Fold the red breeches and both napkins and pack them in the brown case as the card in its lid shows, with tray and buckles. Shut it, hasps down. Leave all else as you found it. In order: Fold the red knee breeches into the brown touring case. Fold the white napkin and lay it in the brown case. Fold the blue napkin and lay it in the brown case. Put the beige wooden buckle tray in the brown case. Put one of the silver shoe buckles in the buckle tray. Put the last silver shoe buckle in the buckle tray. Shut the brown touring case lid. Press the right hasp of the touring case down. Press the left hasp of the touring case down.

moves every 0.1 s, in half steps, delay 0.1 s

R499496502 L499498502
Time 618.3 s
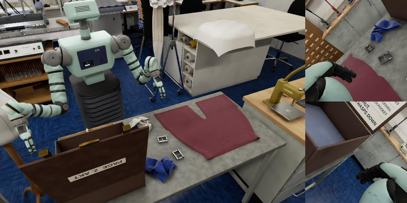C537 R341691416500600500553500415081t513490603i518589604m503590605e351689488 L504683512500600500446500584081t513510603i518411604m503410605e474693577

E497490
E489465
E480435
E474413
E474412
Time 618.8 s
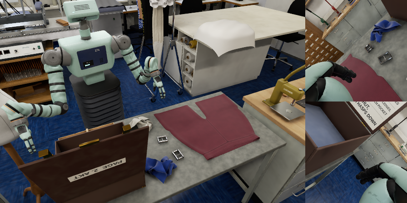C537 R341691416500600500553500415081t513490603i518589604m503590605e351689487 L504683512500600500446500584081t513510603i518411604m503410605e474693577

E480432
hold
hold
hold
hold
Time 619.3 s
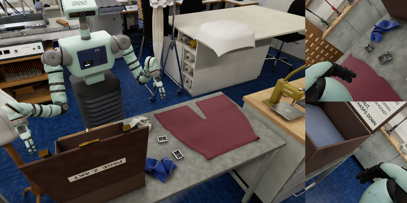C537 R341691416500600500553500415081t513490603i518589604m503590605e351689487 L504683512500600500446500584081t513510603i518411604m503410605e474693577

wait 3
E507503
E527511
E558523
E591536
E618546
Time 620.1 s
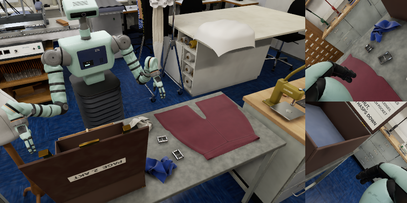C537 R341691416500600500553500415081t513490603i518589604m503590605e351689487 L504683512500600500446500584081t513510603i518411604m503410605e474693577

L500496503 E636553
E643556
E637554
E620547
E592536
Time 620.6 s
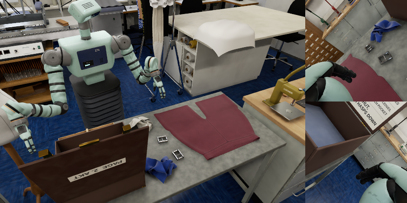C537 R341691416500600500553500415081t513490603i518589604m503590605e351689487 L504683512500600500446500584081t513510603i518411604m503410605e474693577

E558522
hold
hold
hold
hold
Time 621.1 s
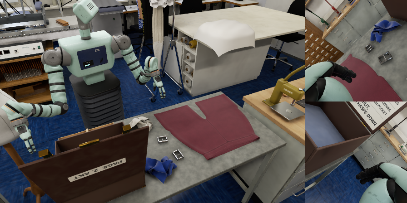C537 R341691416500600500553500415081t513490603i518589604m503590605e351689487 L504683512500600500446500584081t513510603i518411604m503410605e474693577

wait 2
E499501
E487501
E463502
E430503
E398504
E374506
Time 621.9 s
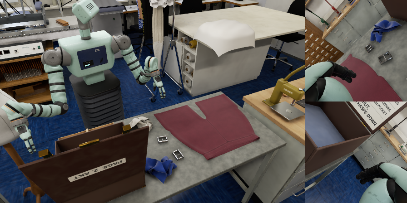C537 R341691416500600500553500415081t513490603i518589604m503590605e351689487 L504683512500600500446500584081t513510603i518411604m503410605e474693577

E361506
E360506
E372506
E397505
E430503
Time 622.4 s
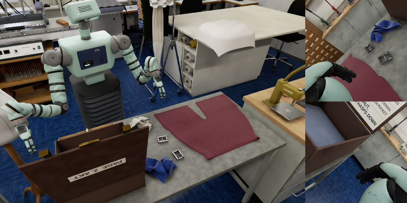C537 R341691416500600500553500415081t513490603i518589604m503590605e351689487 L504683512500600500446500584081t513510603i518411604m503410605e474693577

hold
hold
hold
hold
hold
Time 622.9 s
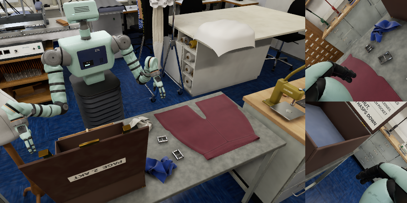C537 R341691416500600500553500415081t513490603i518589604m503590605e351689487 L504683512500600500446500584081t513510603i518411604m503410605e474693577

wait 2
R501482503500502500500e490500497 L497486501
R504464502500504500500e482496491 L494474499500502500500
R508448502500508500500e479492483 L490462497
R515434501498510499500e494482472 L487452496500504500500e526478475
R522426500498510499500e522470464 L486444493498506499500e559464494
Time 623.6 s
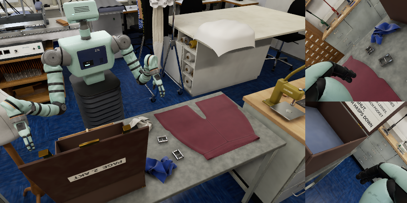C537 R342685416499600500550501414081t513490603i518589604m503590605e348688485 L503678511500600500447500585081t513510603i518411604m503410605e475691573

R530422502500512500500e530466462 L486442493e584448511
R537432503500516500500e524470470 L483450494499504502500e585442518
R539442502500518500500e479484479 L480458495499508502500e572442516
R547450504501518498500e440490481 L478460496499508502500e561444512
R555456503501520498500e430486479 L476462495499506502500e552444508
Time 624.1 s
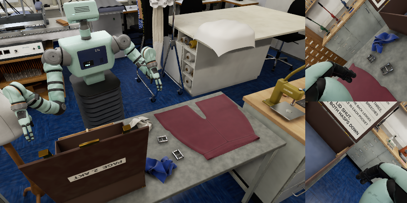C537 R351666415499600500538500408081t513490603i518589604m503590605e351681477 L499665509501600500452500588081t513510603i518411604m503410605e494678575

R564460503501520498500e440474472 L476464495499506502500e543446504
R574464504501520498500e453462468 L477468493499508502500e538448501
R585468504499520497500e459450462 L477472493499508502500e532450498
R589472504499520497500e468438457 L479476494499506502500e524456496
R585480504501518498500e483434458 L479482494499506502500e516466495
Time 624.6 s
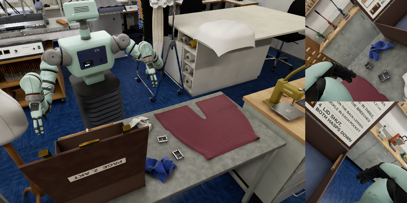C537 R370656415499600500519500402081t513490603i518589604m503590605e335672468 L492656506501600500457500590081t513510603i518411604m503410605e506662576

R576486504501516498500e500440464 L479486496500506500500e512476495
R560492505500512496500e507454472 L483492498500504500500e506484496
R542494505500508496500e507466481 L489494499499504502500e505490498
R522496504e507482490 L493494501
hold
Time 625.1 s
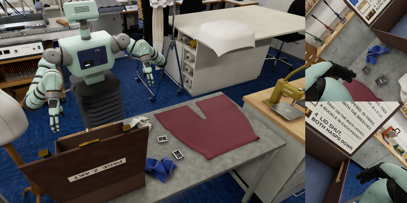C537 R389654416499600500505500400081t513490603i518589604m503590605e334656459 L488654505500600500461500592081t513510603i518411604m503410605e510655576

hold
hold
hold
hold
R498494504 L498496504
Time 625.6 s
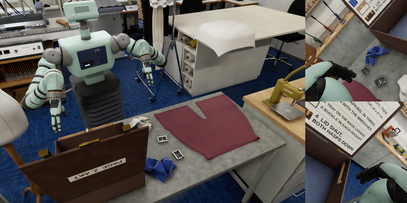C537 R390654416500600500505500400081t513490603i518589604m503590605e334656459 L487654505500600500462500592081t513510603i518411604m503410605e510655576

hold
hold
R498496504
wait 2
B502503502
B505508504
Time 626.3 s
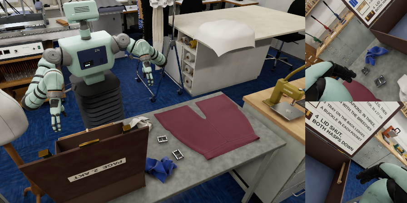C537 R390653416500600500505500400081t513490603i518589604m503590605e333655459 L487653505500600500462500592081t513510603i518411604m503410605e510655576

B509514507
R509496505 B513519511
B517524514
B520530516
B523535519
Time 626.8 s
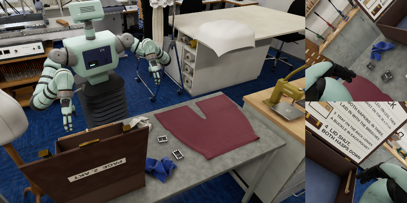C537 R405653416500600500508500400081t513490603i518589604m503590605e348655457 L499653508500600500459500591081t513510603i518411604m503410605e520655580

B526539521
B529544524
B531548526
B533551528
B535553529
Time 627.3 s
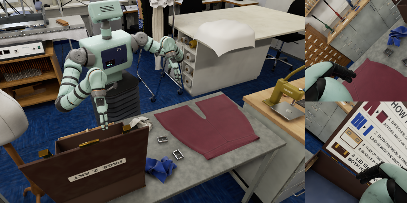C537 R445654418500600500517500401081t513490603i518589604m503590605e385655454 L531653518500600500451500587081t513510603i518411604m503410605e546655592

B537555530
B538557531
B538559532
L499496504 B538560532
B538559532
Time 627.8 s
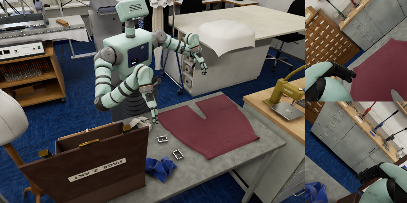C537 R500654427500600500528500404081t513490603i518589604m503590605e435655455 L574653536500600500441500581081t513510603i518411604m503410605e580655611

B538559532
B538558531
B536556530
B535553529
B533551528
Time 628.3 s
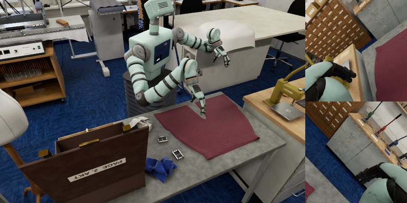C537 R556654443500600500540500408081t513490603i518589604m503590605e487655463 L615654561500600500432500573081t513510603i518411604m503410605e612655635

B531548526
B529544524
B526539522
B523535519
B520530516
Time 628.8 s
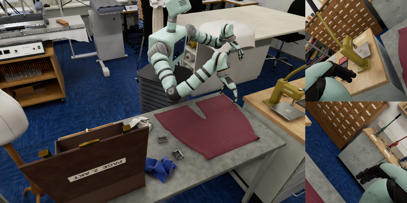C537 R598653461500600500549500413081t513490603i518589604m503590605e528655474 L646653584500600500425500566081t513510603i518411604m503410605e635655658

B517525514
B513520511
B510514507
B506508504
hold
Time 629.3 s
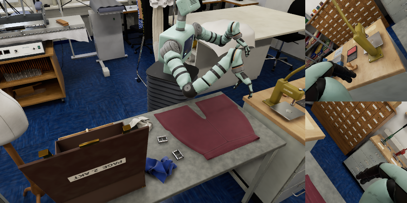C537 R619653472500600500553500415081t513490603i518589604m503590605e548655481 L660654597500600499422500562081t513510603i518411604m503410605e646654669

hold
hold
hold
hold
hold
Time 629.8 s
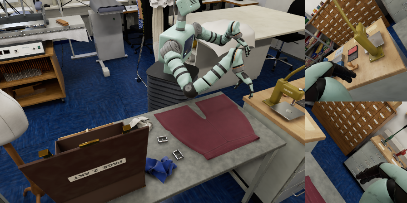C537 R619653471500600500553500415081t513490603i518589604m503590605e549655481 L660653596500600500422500562081t513510603i518411604m503410605e646655670

R499502503e487484485 L499504503e506478520
R498516501e466458460 L497516499e515444550
R497534499e460452452 L497532499e517436556
R497546499e466464460 L498544501e510452547
R497552499503500501500e473476470 L501552502499500503500e506468534
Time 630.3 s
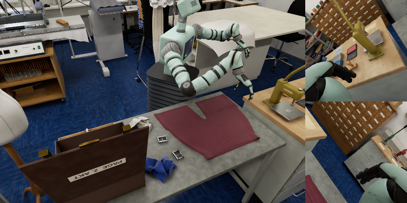C537 R620658472500600499553499415081t513490603i518589604m503590605e543649474 L661658596500600500421500562081t513510603i518411604m503410605e649645678

R498546501e481484479 L501546502e506482523
R498536501e489494483 L499536503e505496514
R497530502e491496487 L497532502e505500511
R495524503e492494488 L494528502e503498508
R494512502499500498500e494490492 L495512503499500498500e502492506
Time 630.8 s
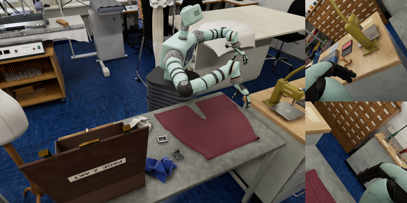C537 R620672472499600500553500415081t513490603i518589604m503590605e538645468 L661672596499600500421499562081t513510603i518411604m503410605e650641684

R496498501e497486495 Le501490504
hold
hold
hold
hold
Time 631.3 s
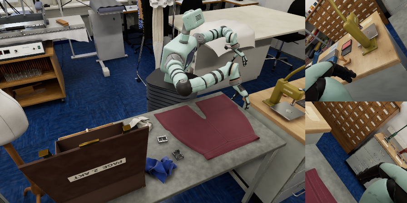C537 R619673472500600499553499415081t513490603i518589604m503590605e536642467 L661673597500600500421500562081t513510603i518411604m503410605e650639685

R512508499500502500500t500505501i500495501m500495500 L492508488500504500500t500495501i500505501m500505500
R525520495500506500500 L483518475500510500500
R541534489500510500500i500495501m500495500 L477532463500514500500i500505501m500505500
R553544486500514500500t500505500i500496500m500495500 L473544453500518500500t500495500i500504500m500505500
R560556486500518500500t500506501i500497501m500499500 L467556445500522500500t500494501i500503501m500502500
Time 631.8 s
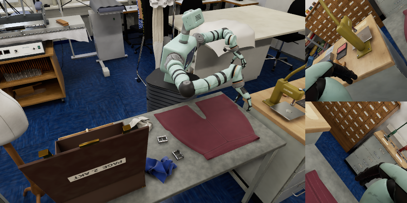C537 R625678470500600500549500413078t513494604i518584605m503585605e542646468 L658678592500600500426500567077t513506604i518416605m504415605e653643680

R563566486499520498500t500518501i500489501m500495500 L463566443499526498500t500482501i500511501m500505500
R561570487499520498500t500503500i500499500m500499500 L464570444499528498500t500496500i500502500m500502500
R556574491499518498500t500511500i500493500m500495500 L467572448498528501500t500489500i500507500m500505500
R550576492499518498500t500492499i500505499m499500500 L470576453498526501500t500509499i500495499m500499500
R546578493498520497500m500501500 L474578458499526498500m500499500
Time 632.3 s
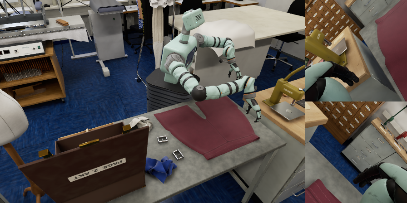C537 R642697466499600501533501406060t513506605i518577606m504580605e560657474 L649696576500600501444499583059t513494605i518424606m504420605e657661666

R541582496498518497500 L477582463499524498500t500509499
R535584498499514498500m500501500 L479584466497520499500
R529580500499512498500 L484578472497514499500
R522568500497510499500 L489568481500510500500
R513552501497506499500 L492554488500508500500
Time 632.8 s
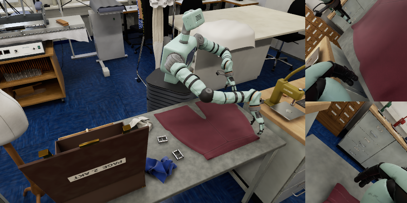C537 R654719465499600501518501402070t513499604i518581606m503581605e574668486 L644719565500600500461500592070t513502604i518420605m504420605e652679659

R507536503499504498500 L494536492497506499500
R501518502 L498516497
L497504499500502500500
R497498502499500498500
hold
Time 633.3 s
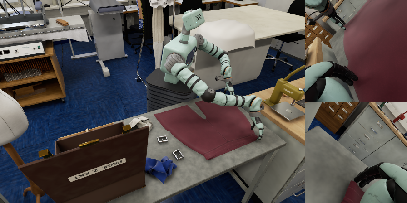C537 R656729465500600501514501401070t513499604i518581605m503581605e578671491 L643728563500600500466500594070t513502604i518420605m504420605e650684658

R498496501
hold
R498498501 L498500501
R497500502 L498502501
R497500502 L498502501
L498502501
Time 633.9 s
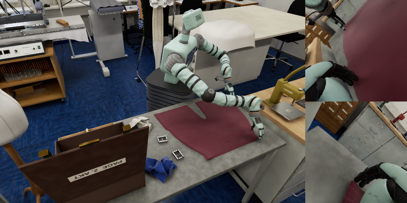C537 R656729465500600500514500401070t513499604i518581606m503581605e578672491 L643729563500600500466500594070t513502604i518420605m504420605e650684658

R498500501 L498502501
R498502501 L498502501
R497502502 L498504501
R497502502 L498504501
R497502499 L498502501
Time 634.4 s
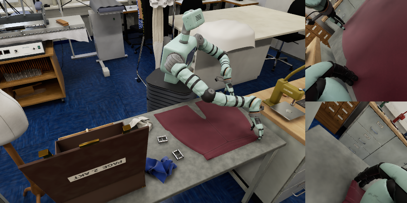C537 R656730465500600500514500401070t513499604i518581605m503581605e578672491 L643731563500600500466500594070t513502604i518420605m504420605e649685658

R497502499 L498502501
R497502502 L498504501
R497504502
hold
R498504501 L498504501
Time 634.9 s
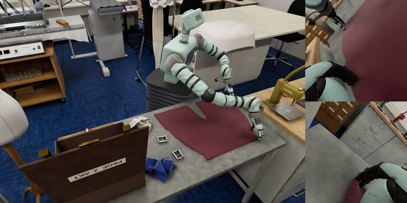C537 R656731465500600500514500401070t513498604i518581605m503581605e578672492 L643731563500600500466500594070t513502604i518419605m504419605e649685658

Rm501499500
hold
Rt500499500
Lt500500501
Rm500499501
Lm500500501
Rt500502501i500498500m500497501 Lt500499500i500502500m500502501
